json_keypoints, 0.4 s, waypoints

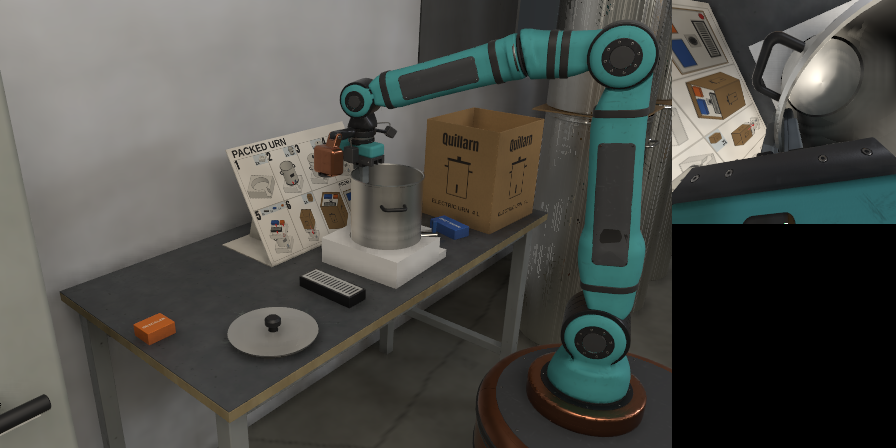R 628 117 164, 0 -1 -100, -98 18 0, 3. Base. Camera -159 1285 646, 55 -74 -38, -80 -59 0
{"arm": {"points": [628.1, 118.4, 284.5, 639.4, 115.2, 164.5, 616.4, 119.3, 164.5]}, "base": [0.0, 0.0, 0.000]}

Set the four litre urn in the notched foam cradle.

{"arm": {"points": [627.4, 117.5, 281.6, 645.3, 113.6, 161.5, 607.5, 120.4, 161.8]}, "base": [-0.1, -0.1, 0.000]}
